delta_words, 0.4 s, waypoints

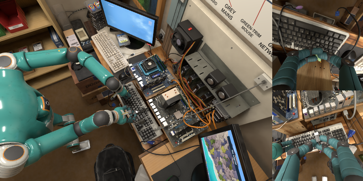R -7 806 222, 57 76 31, 31 15 -94, 0, tips 0 -10 145, 12 13 146, -12 0 144. L -53 918 390, 26 95 15, -66 6 75, 0, tips 0 8 129, 12 4 128, -12 -7 131. Base. Camera 1776, 2 91 42, 100 -2 0

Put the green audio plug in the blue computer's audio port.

R right 0t500519490i500485494m500491495 L right 37 up 78 near 15 tipnear 4 cw 21 tipleft 2t500489492i500504497m500512494
